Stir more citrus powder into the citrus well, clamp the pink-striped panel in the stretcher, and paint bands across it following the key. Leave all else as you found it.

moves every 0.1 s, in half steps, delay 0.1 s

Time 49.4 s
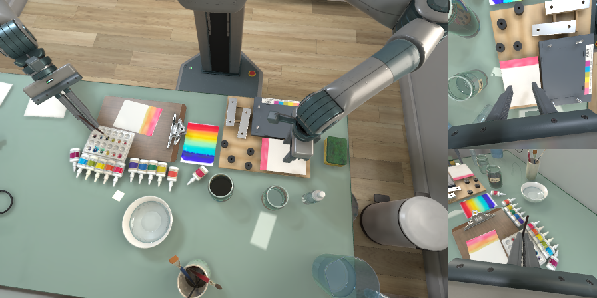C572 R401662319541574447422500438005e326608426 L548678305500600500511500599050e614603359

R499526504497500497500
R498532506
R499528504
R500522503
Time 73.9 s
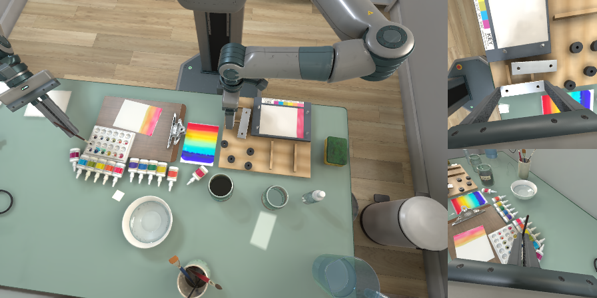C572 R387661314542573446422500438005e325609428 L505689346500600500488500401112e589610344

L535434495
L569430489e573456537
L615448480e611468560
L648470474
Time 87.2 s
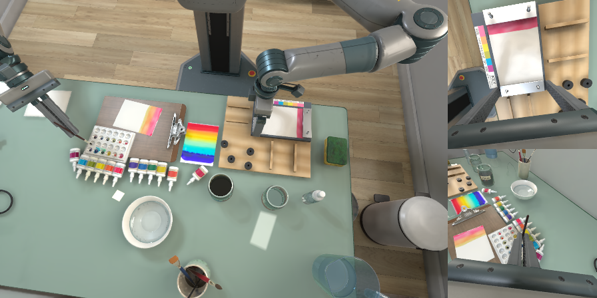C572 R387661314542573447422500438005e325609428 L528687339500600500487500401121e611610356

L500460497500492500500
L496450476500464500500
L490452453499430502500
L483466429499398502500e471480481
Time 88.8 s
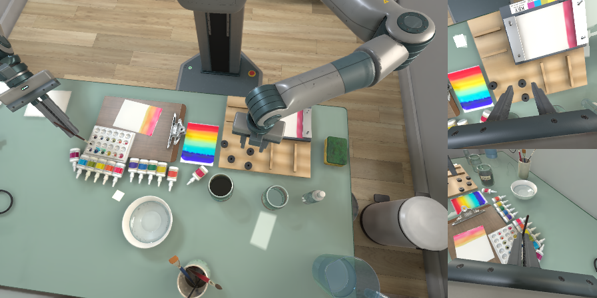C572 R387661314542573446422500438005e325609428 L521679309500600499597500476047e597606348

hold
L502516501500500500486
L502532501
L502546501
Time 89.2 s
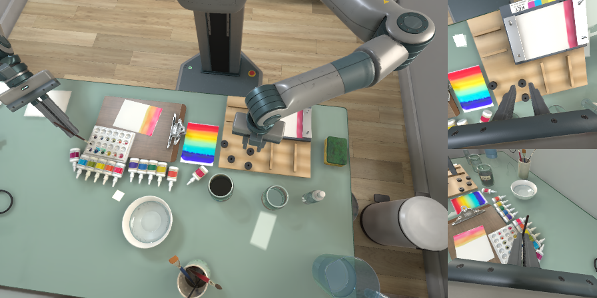C572 R387661314542573446422500438005e325609428 L521680309500600499597500476033e597607348

L500552500e495522496
L500550500
L500544503
L500530503
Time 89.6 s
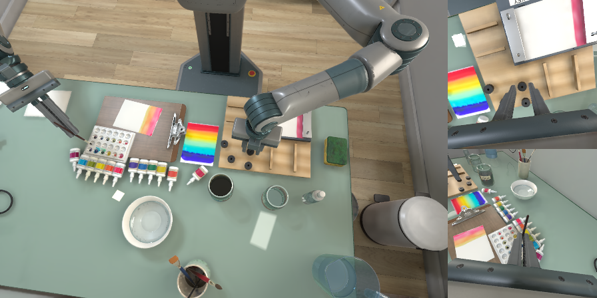C572 R387661314542573447422500438005e325610428 L521688309500600500597500476033e596610347

hold
L502506501
L502502501500500500486
hold
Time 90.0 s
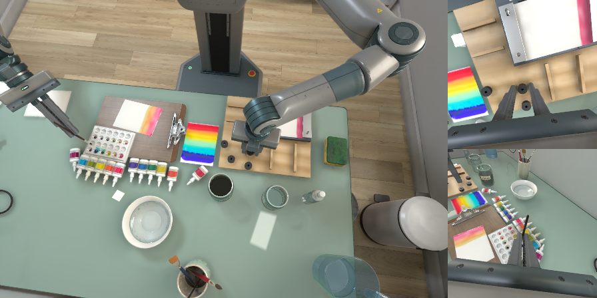C572 R387661314542573447422500438005e325610428 L521690309500600500597500476033e596611347

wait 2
L502496501
L502480501500500500495
L503460503500498500500
L504432508500486500500
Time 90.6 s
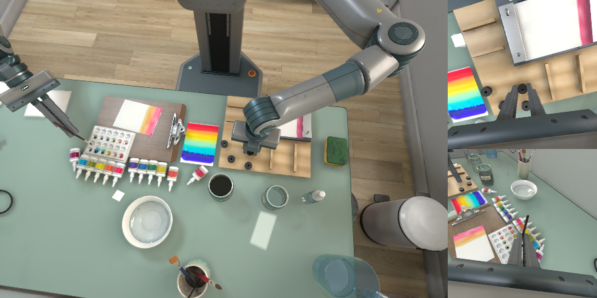C572 R387661314542573447422500438005e325610428 L521690309500600500597500476023e596611347

L507416516500468500500
L510430532500436500500
L516456544500406500500
L518482556502384501500e532486518
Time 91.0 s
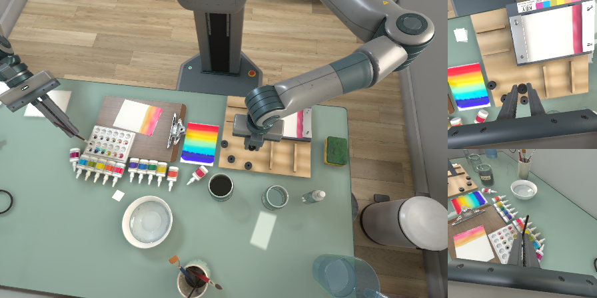C572 R387661314542573447422500438005e325610428 L521680311500600499599500489023e598606348

L520494561502372501500e533490520
L522500562502368501500e529490519
L520502563500368500500
L519502559500372500500
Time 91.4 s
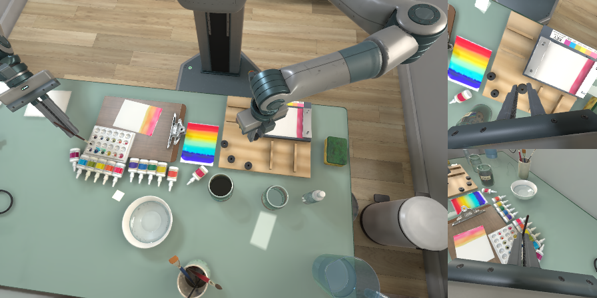C572 R387661314542573447422500438005e325609428 L524678320500600500583500556023e604603352

L517502555500382500500
L514506543500406500500
L512510533502432501500
L508510519502460501500
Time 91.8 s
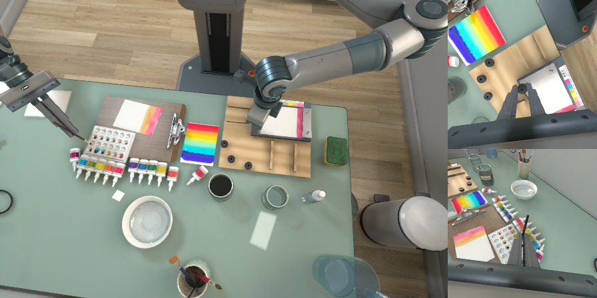C572 R387661314542573447422500438005e325609428 L526678328500600499538501593023e607603354

hold
hold
L502500501500496500500
hold
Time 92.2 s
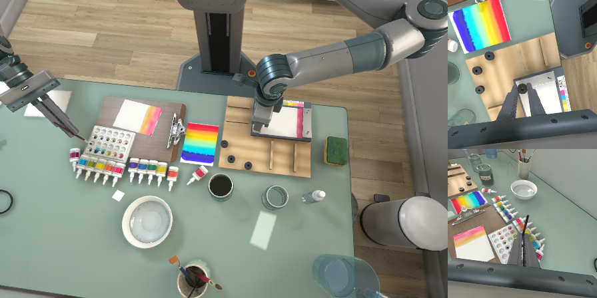C572 R387661314542573447422500438005e325609428 L527680330500600500526500597023e608604355

hold
hold
hold
L500500503
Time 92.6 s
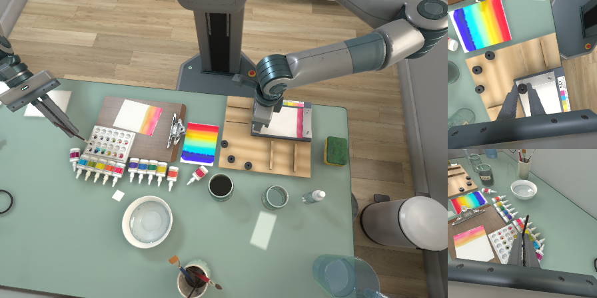C572 R387661314542573447422500438005e325609428 L527680329500600500525500597023e608604355

L499502502
hold
hold
L502504501
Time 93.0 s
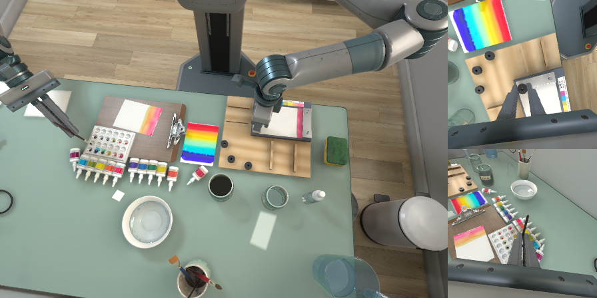C572 R387661314542573447422500438005e325609428 L527680329500600500525500597023e608604355

L502508501
L502512501
L502514501
L500516503
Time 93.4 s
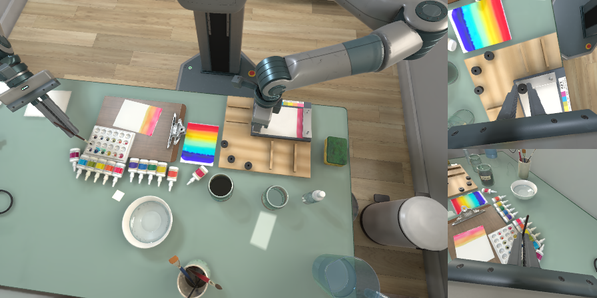C572 R387661314542573447422500438005e325609428 L527682329500600500525500597023e608605354

L500514503
L500510503
L502498501
hold
hold
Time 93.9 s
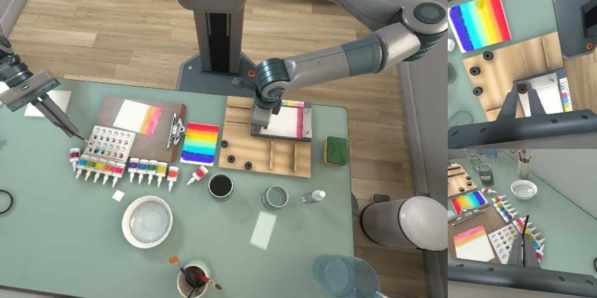C572 R387661314542573446422500438005e325609428 L527683329500600500525500597023e608606354

hold
hold
hold
L502498501500548500500
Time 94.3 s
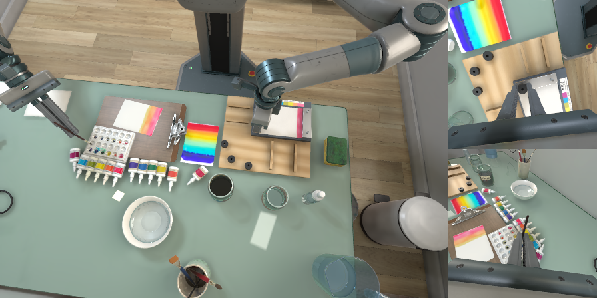C572 R387661314542573447422500438005e325609428 L527683329500600500525500597023e608606354

L502500501500596500500
L502500501500636500500e497506497
L502500501500654500500
L502500501500660500500
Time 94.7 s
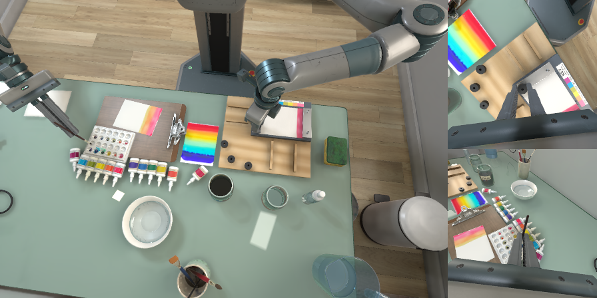C572 R387661314542573446422500438005e325609428 L527683330500600500572500569023e608607354

L502500501500664500500e498502499
L502500501500664500500
L502502501500664500500
L502502501500664500500e498502499
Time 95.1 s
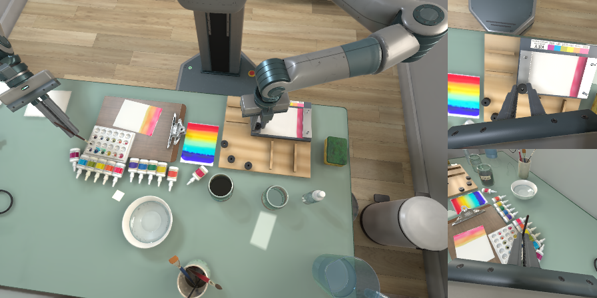C572 R387661314542573447422500438005e325610428 L527683330500600500600500492023e608607354

L502502501500664500500
L502502501500666500500
L502502501500666500500
L500502503500666500500e497504497
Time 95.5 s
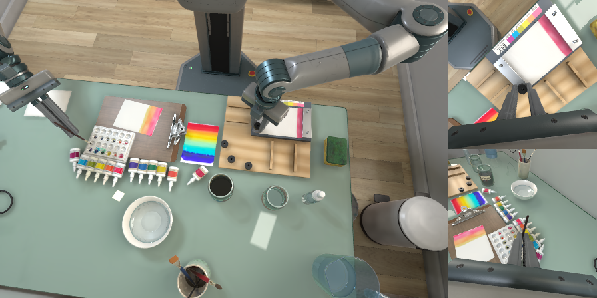C572 R387661314542573447422500438005e325610428 L527683330500600500559500419023e608608354

L500502503500664500500
L500502503500664500500
L500502503500664500500e497504497
L500502503500666500500
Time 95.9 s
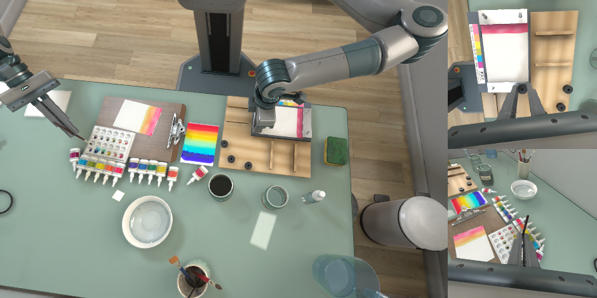C572 R387661314542573447422500438005e325609428 L527683329500600500479500402023e608608354

L500502503500666500500
L500502503500666500500e498500499
L500502503499664502500
L500502503499664502500
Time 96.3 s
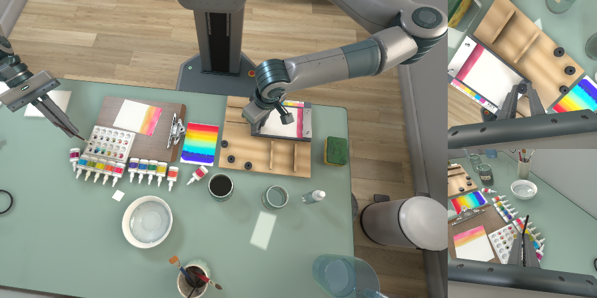C572 R387661314542573447422500438005e325609428 L527683329500600500412500452023e608608354

L500502503500664500500
L500502503500666500500e497506497
L500502503500666500500
L500502503500660500500
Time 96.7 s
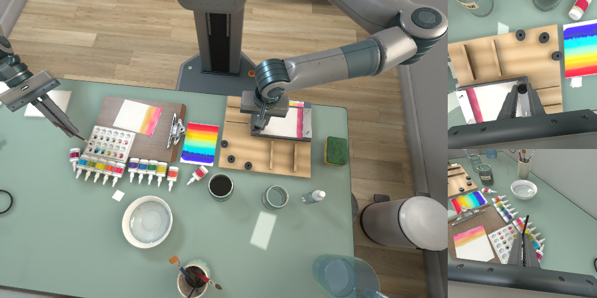C572 R387661314542573446422500438005e325609428 L527683329500600500406501535023e608609354

L500502503500588500500e498500499
L500502503500496500510
L502502504500412500509
L500500503500364500500
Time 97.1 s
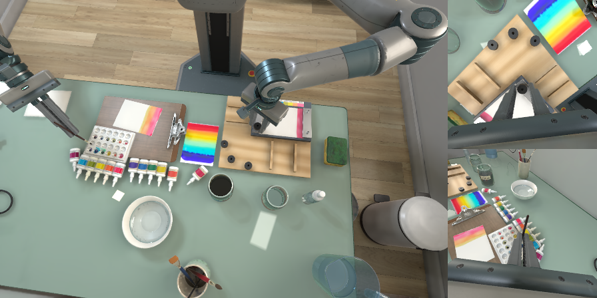C572 R387661314542573447422500438005e325609428 L527683329500600500421501561033e608609354

L502496501499344502500e500496500
L502494501499338502500
L502494501499336502500
L503496503500336503500e497496500
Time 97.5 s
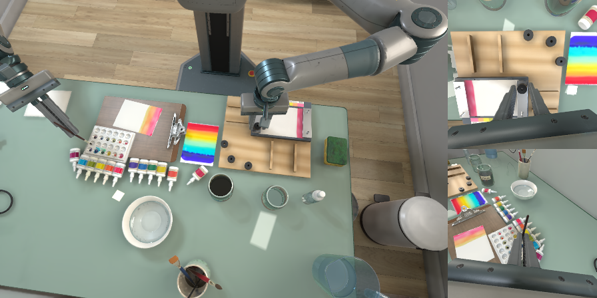C572 R387661314542573446422500438005e325609428 L527683329500600499403500477032e608608354

L502496501502336501500
L502498501502336501500
L502498501500336500500
L500498503500334500500e498494499
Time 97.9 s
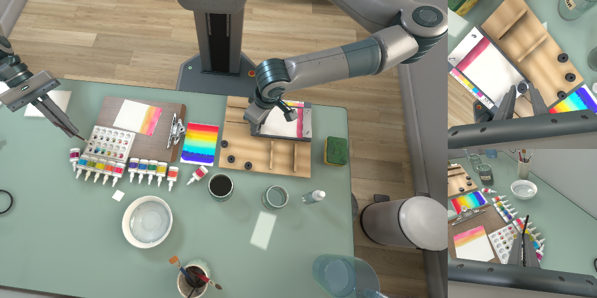C572 R387661314542573447422500438005e325610428 L527683329500600500444500417032e608608354

L500500503500334500500
L500498503499334502500
L502498501499336502500
L502498501499336502500e500500500
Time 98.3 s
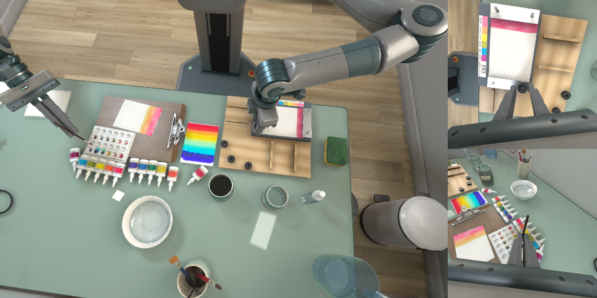C572 R387661314542573447422500438005e325610428 L527683330500600500536500407032e608607354

L503498503500336500500
L503500503500336500500
L502500501500336500500e498494499
L502500501500336500500
